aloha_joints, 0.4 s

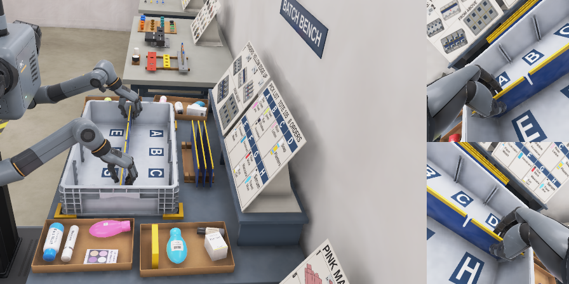R joints -12 20 -19 134 1 -81 24, 446 -213 92, 0 1 -100, 100 1 0, 20, tips 17 29 124, 25 65 125, 6 65 124, -14 66 121. L joints -14 14 -12 135 2 -81 15, 443 241 92, 0 -1 -100, -100 0 0, 20, tips 16 -29 124, 25 -65 125, 6 -65 125, -14 -65 121. Torso joints 644. Base. Camera 560 -1372 972, 14 84 -52, 99 -10 9
[-0.251, 0.245, -0.215, 2.347, 0.043, -1.421, 0.266, 0.21, 0.016, -0.029, 0.124, 0.025, -0.065, 0.125, 0.006, -0.065, 0.125, -0.014, -0.065, 0.121, -0.216, 0.342, -0.326, 2.340, 0.018, -1.420, 0.416, 0.21, 0.017, 0.029, 0.124, 0.025, 0.065, 0.125, 0.006, 0.065, 0.124, -0.014, 0.066, 0.121, 0.644, 0.000, 0.000, 0.000]

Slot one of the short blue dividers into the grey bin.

[-0.128, 0.242, -0.220, 2.380, 0.039, -1.549, 0.296, 0.22, 0.017, -0.028, 0.124, 0.025, -0.065, 0.125, 0.006, -0.065, 0.125, -0.014, -0.065, 0.121, -0.151, 0.342, -0.297, 2.379, 0.052, -1.512, 0.412, 0.21, 0.017, 0.028, 0.124, 0.025, 0.065, 0.125, 0.006, 0.064, 0.124, -0.015, 0.066, 0.121, 0.644, 0.000, 0.000, 0.000]
